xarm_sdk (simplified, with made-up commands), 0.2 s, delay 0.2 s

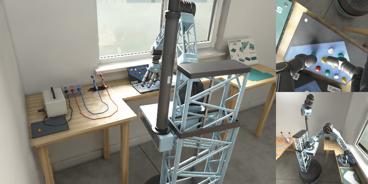R 699 -70 39, -3 5 -100, -60 79 6, 21, tips 0 -24 160, 30 122 159, 0 20 160, -30 125 157. Base. Camera -785 579 773, 84 -29 -46, -31 -95 3
arm.set_servo_cartesian([699.1, -70.3, 38.8, 176.5, 0.3, -142.7])
arm.set_gripper_position(120)
arm.move_thumb(0.0, -24.4, 160.1)
arm.move_index(30.3, 122.1, 159.3)
arm.move_middle(0.0, 20.3, 160.2)
arm.move_ring(-30.3, 124.5, 156.8)
base.move(0.0, 0.0, 0.0)

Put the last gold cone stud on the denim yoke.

arm.set_servo_cartesian([690.6, -57.7, 52.7, 177.6, 1.6, -142.2])
arm.set_gripper_position(141)
arm.move_thumb(0.0, -25.5, 158.1)
arm.move_index(30.3, 125.9, 155.5)
arm.move_middle(0.0, 23.3, 160.2)
arm.move_ring(-30.3, 124.6, 156.7)
